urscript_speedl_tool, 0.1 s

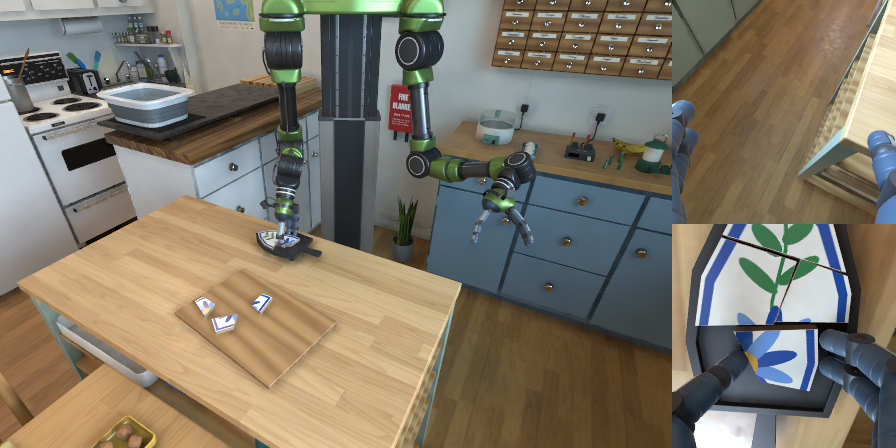R -161 695 1026, 1 100 1, 26 -2 96, 54, tips 0 -36 145, 12 35 146, -12 35 146. L 467 603 880, -5 65 -75, -99 5 11, 126, tips 0 75 145, 12 -74 147, -12 -74 147. Base. Camera 1591, 0 53 85, 100 0 0

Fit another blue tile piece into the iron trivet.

speedl(in_tool([-0.012, 0.011, -0.021, -0.40, 0.05, 0.01]), a=5) # right
rq_move(138) # right
set_thumb([0.000, 0.000, 0.000]) # right
set_index([0.000, 0.000, 0.000]) # right
set_middle([0.000, 0.000, 0.000]) # right
speedl(in_tool([0.000, 0.000, 0.000, 0.00, 0.00, 0.00]), a=5) # left
rq_move(0) # left
set_thumb([0.000, 0.000, 0.000]) # left
set_index([0.000, 0.000, 0.000]) # left
set_middle([0.000, 0.000, 0.000]) # left
set_base([0.000, 0.000, 0.00])
